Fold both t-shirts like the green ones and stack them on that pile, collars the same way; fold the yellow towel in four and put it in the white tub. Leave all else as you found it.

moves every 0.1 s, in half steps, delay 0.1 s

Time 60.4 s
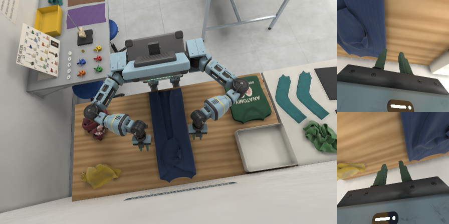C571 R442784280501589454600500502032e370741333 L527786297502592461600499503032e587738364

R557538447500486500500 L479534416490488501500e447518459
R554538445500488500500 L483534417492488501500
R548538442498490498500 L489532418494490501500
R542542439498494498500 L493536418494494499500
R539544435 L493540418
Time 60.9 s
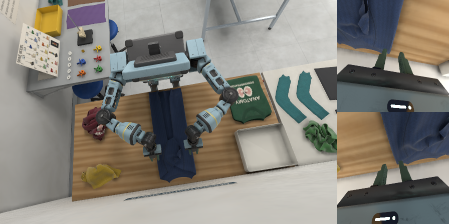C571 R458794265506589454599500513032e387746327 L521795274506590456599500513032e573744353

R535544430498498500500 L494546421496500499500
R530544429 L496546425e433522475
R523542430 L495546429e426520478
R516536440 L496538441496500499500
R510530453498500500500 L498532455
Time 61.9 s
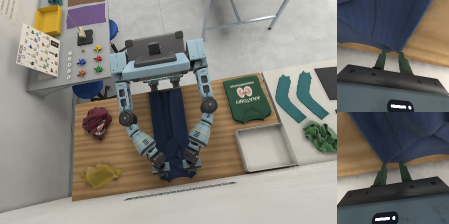C571 R468811240507588453599500515032e418754327 L519811247507588453599500514032e545753343

R496514503498500500500 L500514498
R493532509 L501532496
R493532507 L501532496
R498516502 L501516496
R500506498500502500500 L503508496
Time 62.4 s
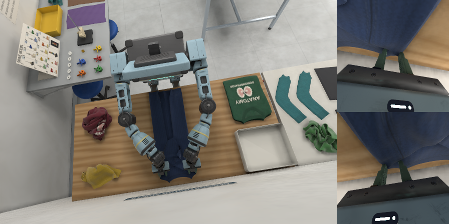C571 R467816241507588452599500515032e416757327 L519816247507588453599500514032e543755344

R500506498
R500506498500500500500
R500506498
R500508498
hold
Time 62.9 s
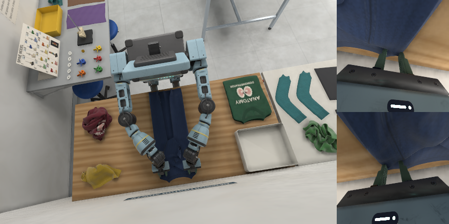C571 R467816241507587452599500514032e416757327 L519816246507588452599500514032e542756343

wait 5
R503508496502500500490 L500508498500500500490
R504508499502500500490 L498508498500500500490
R506506499500500500490 L494508497502500500490
R506508501500500500490 L492508499502500500490
R508508501500500498491 L492508499502500502490
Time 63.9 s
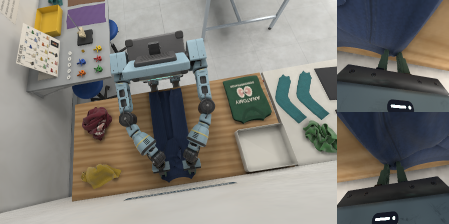C571 R468816241506587452599501514019e417757327 L519816246507587452599500514021e541756343

R508508501502500498493 L492508499500500502493
R508508499502500500495 L492508499500500500494
R510508499 L492508499
R508508501 L492508499
R506508501
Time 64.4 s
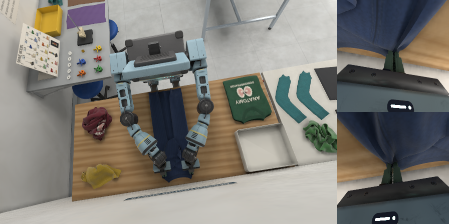C571 R470816241506587452599500514004e420757328 L517816246507587452599500514004e540756343

hold
hold
L498510500
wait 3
R499492508500500498500 L497492508
R498474518498500498500 L495472520498500502500
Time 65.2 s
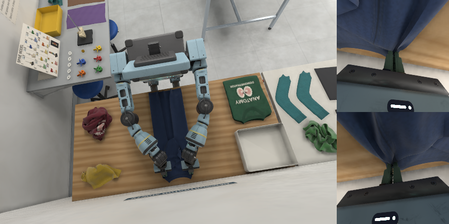C571 R470816241506587451599500514004e420757328 L516816246507587452599500514004e539756343

R494450527494500497500 L494450529494500501500
R493436539490498499500 L494438542492500499500
R492434547490500499500 L495434550490500499500
R491442551490500499500e437472500 L495440552488500498500e564466517
R491444551488500496500 L493442554488500498500
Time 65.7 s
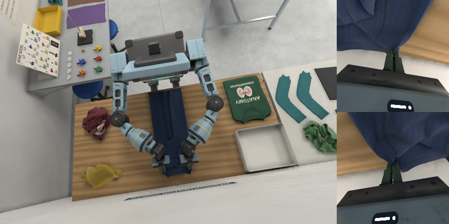C571 R469803250508584446599500514004e403753326 L515803255507584447599500514004e556750346

R491446553488500498500 L491444555488500498500
R490448557488500498500 L492446559488500498500
R492446557488500498500 L492446559488500498500
R492450559488500498500e463478505 L492446561490500499500e532472516
R492450559488500498500e467476506 L490446561490500499500e528470516
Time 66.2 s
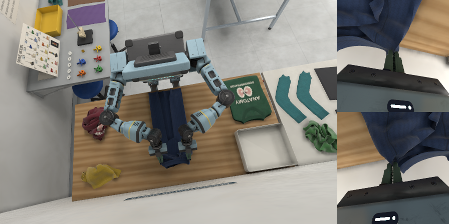C571 R466788265510577437599500515004e389747327 L513787270509577437599501514004e570743351

R490450559488500498500e471478506 L490448561488500498500e524474515
R490448559488500498500e479478505 L490448559488500498500
R492448559490500499500e479478505 L492448559490498499500
R492448557492500499500e485478504 L492446559490498499500
R492448557492500499500e492478503 L490446561490500497500
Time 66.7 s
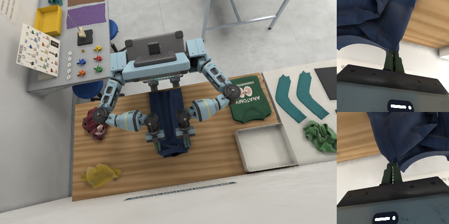C571 R464774281511569428599500515004e382741328 L510773287510569429599501514004e576736355

R490452559490500499500e494478503 L490448561492500497500
R490450559490500499500e494472503 L492448559492500499500
R490450559492500499500e497468504 L492450561492500499500
R492450559492500499500 L492450561490500499500
R492450559490502499500 L490450561490500499500
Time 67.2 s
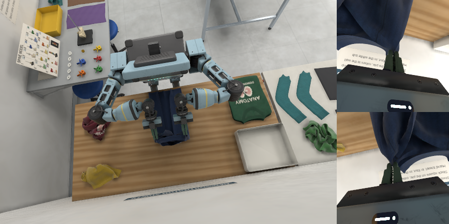C571 R462760297512562423599500515004e380734329 L508758304511563423599501514004e578728357

R492454561490500499500e505448505 L490450563492500499500e491458505
R490452557490500499500e502422514 L490450559492500497500e488432513
R492462547e502426516 L493460550492500497500e489428519
R496476534496500499500e502444514 L496474534e492446517
R498488514e501468510 L498488516e495472509
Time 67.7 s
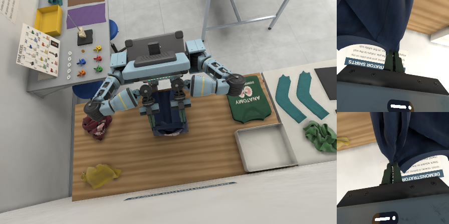C571 R459747313513555418599500515004e381719332 L505745320512555418599500514004e576714360

L499498504500500500500e497490504
hold
R500500500
hold
hold
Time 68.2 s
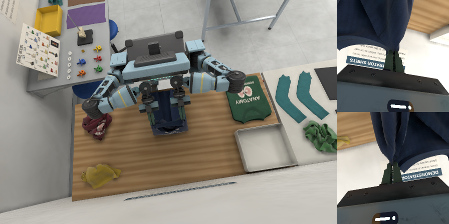C571 R459745315513555417599499515004e381715333 L505744322512555417599500514004e575710361

hold
hold
hold
hold
hold
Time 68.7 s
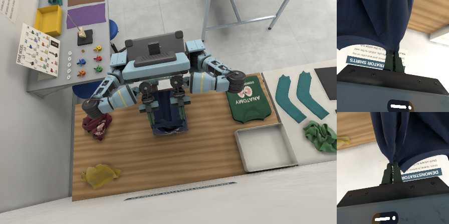C571 R459745315513555417599499515004e381715333 L505743322512555417599500514004e575710361

hold
hold
hold
hold
hold
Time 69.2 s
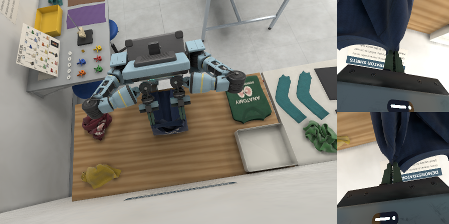C571 R459745315513555417599499515004e381715333 L505743322512555417599500514004e575710361

hold
L500500498
R500500498 L501500496 B499500500
R501500496 L501500496 B498500500
R501500494 L499498494 B497500500
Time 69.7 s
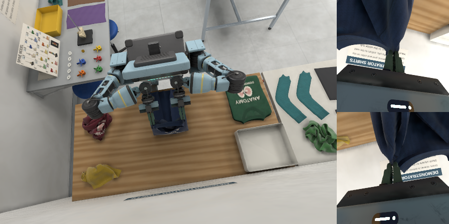C571 R459746315513555417599499515004e381715333 L505744321512555417599500514004e576710362

R501500492 L499498492 B496500500
R501500490 L501500490 B495500500
R502500488 L502500488 B494500500
R502500488 L502500488 B493500500
R500500486 L502500486 B492500501
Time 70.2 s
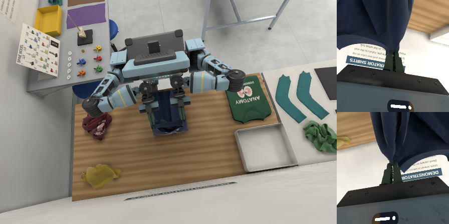C571 R459746315513555417599499515004e380716335 L505743321512555417599500514004e575711364

R500498484 L502500484 B491500501
R502498482 L502500482 B491500500
R503500480 L503500480 B490500500
R503502478 L503500478 B489500500
R503500478500502500500 L503498476 B489500500
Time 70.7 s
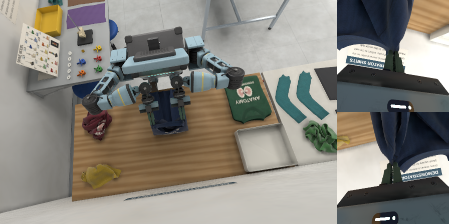C571 R459746315513555417599499515004e378717340 L505744321512555417599500514004e576712369

R503498476 L501498476 B488500500
R503500474 L501500474 B487499501
R501500474e496500501 L502500472e502500500 B486499501
R501498474e498498502 L504500472 B486500500
R504498472e498502500 L504500472 B485500500
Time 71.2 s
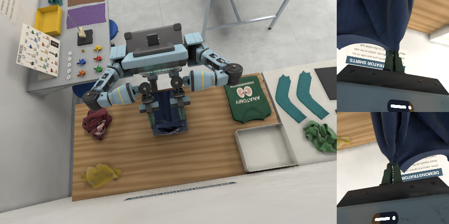C571 R459746315513555417599499515004e377719346 L505743321512555417599500514004e575714375

R504500470e498504500 L504500470 B485500501
R502500468 L502498468 B485500501
R502500468 L502500468 B484500500
R504500468 L502500468 B483500500
R504498468 L504498468 B483500501
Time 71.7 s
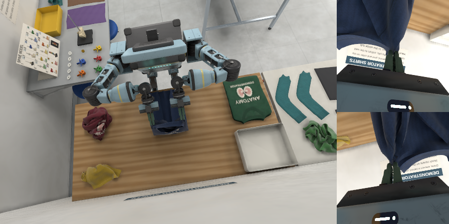C571 R459746314513555417599499515004e376720354 L505744321512555418599500514004e573715383

R504498468 L504498468 B484500501
R505500466 L503502464500502502500 B483500500
R503502464 L503502464e496502497 B483500500
R503500466 L505498466 B483499501
R504498468e508494499 L502496468 B483499501
